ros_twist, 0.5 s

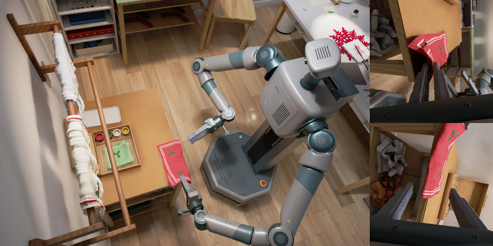R 477 -97 33, 91 18 -38, 37 8 93, 79. L 606 112 49, -1 -89 -45, -1 -45 89, 9. Base. Camera 898 433 1448, -26 -40 -88, -93 34 13

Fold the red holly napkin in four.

right_twist: {linear: {x: 0.000, y: 0.000, z: 0.000}, angular: {x: 0.00, y: 0.00, z: 0.00}}
right_gripper: {position: 0.079}
left_twist: {linear: {x: -0.001, y: -0.044, z: 0.055}, angular: {x: 0.53, y: -0.01, z: 0.02}}
left_gripper: {position: 0.006}
cmd_vel: {linear: {x: 0.000, y: 0.000}, angular: {z: 0.000}}
